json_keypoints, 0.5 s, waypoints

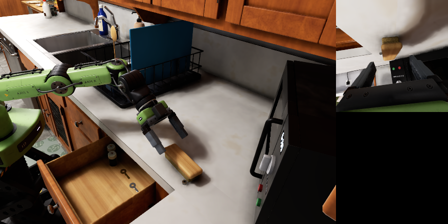R 713 -133 979, 62 -51 -60, 64 77 1, 89. Camera 714 -672 1438, -3 84 -55, 100 6 3
{"arm": {"points": [638.5, -72.0, 1050.9, 678.1, -174.9, 978.5, 747.9, -90.7, 979.8]}}

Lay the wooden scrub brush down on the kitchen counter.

{"arm": {"points": [642.8, -66.9, 1015.0, 682.0, -170.3, 943.1, 751.7, -86.3, 943.3]}}
